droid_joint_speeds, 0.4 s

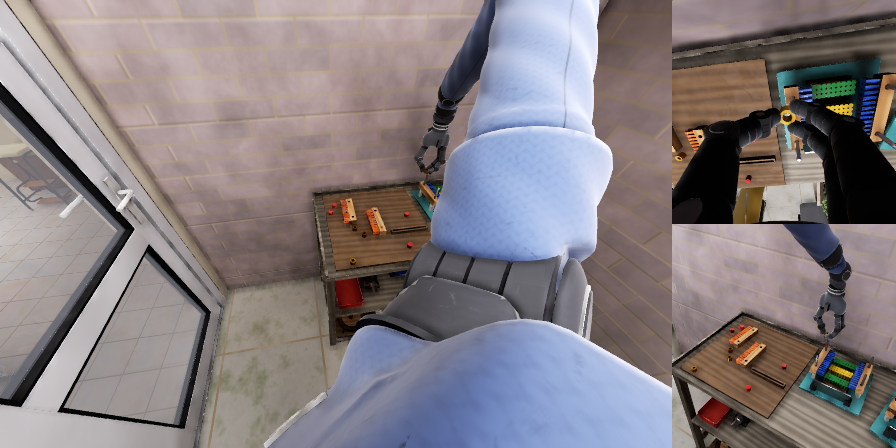R joints -29 129 -46 80 -9 43 -113, 451 -1030 180, 1 1 -100, -73 -68 -1, 8, tips 0 -15 176, 15 16 178, -15 16 177. Torso joints 716. Base. Head -46 44. Camera 110 -70 735, 49 -51 -71, -72 -69 0

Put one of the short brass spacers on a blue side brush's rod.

[0.01, -0.01, -0.04, -0.02, 0.02, 0.02, -0.04, 1.00, 0.000, 0.000, 0.000, 0.000, 0.000, 0.000, 0.000, 0.000, 0.000, 0.000, 0.000, 0.000, 0.000, 0.00, 0.00]
